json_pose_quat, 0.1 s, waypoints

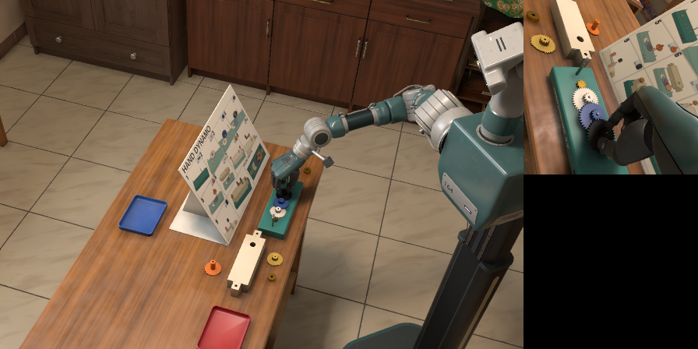R 314 -453 69, 0 -2 -100, 100 6 -1, 5, tips 16 31 124, 16 58 126, 7 44 68, -10 42 60, -21 40 55. Base. Camera 984 747 1481, -31 -64 -70, -92 39 6
{"arm": {"position": [0.314, -0.453, 0.069], "rotation": [0.005, 0.685, 0.729, -0.009], "gripper": 0.005, "thumb": [0.016, 0.031, 0.124], "index": [0.016, 0.058, 0.126], "middle": [0.007, 0.044, 0.068], "ring": [-0.010, 0.042, 0.060], "little": [-0.021, 0.040, 0.055]}, "base": [0.000, 0.000, 0.000]}

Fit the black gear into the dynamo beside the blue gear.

{"arm": {"position": [0.314, -0.453, 0.070], "rotation": [0.004, 0.682, 0.731, -0.010], "gripper": 0.008, "thumb": [0.015, 0.028, 0.124], "index": [0.015, 0.061, 0.125], "ring": [-0.010, 0.042, 0.059], "little": [-0.021, 0.040, 0.054]}, "base": [0.001, 0.000, 0.000]}
